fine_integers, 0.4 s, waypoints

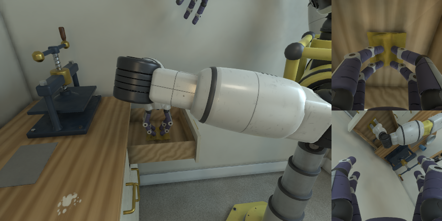R 654 87 1360, 39 42 -82, -20 91 37, 202, tips 29 -117 235, 29 116 235, -29 116 235, -29 -116 235. L 725 229 718, 1 1 -100, -71 -71 -2, 22, tips 29 25 233, 29 -22 233, -29 -23 233, -29 24 232. Camera 82 948 1350, 56 -69 -46, -78 -62 -1
65373,8683,136049,-1646,26393,5689,20170,2948,-11664,23463,2948,11648,23467,-2948,11649,23467,-2948,-11641,23470,72476,22867,71816,-28860,11968,-99,2160,2937,2529,23329,2948,-2191,23253,-2948,-2321,23271,-2948,2413,23243

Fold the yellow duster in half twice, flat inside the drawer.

65372,8682,136034,-1646,26394,5678,20170,2948,-11659,23465,2948,11634,23473,-2948,11634,23473,-2948,-11634,23473,72445,22832,71819,-28844,11968,-98,3398,2937,3114,23522,2948,-3071,23479,-2948,-3126,23465,-2948,3065,23491
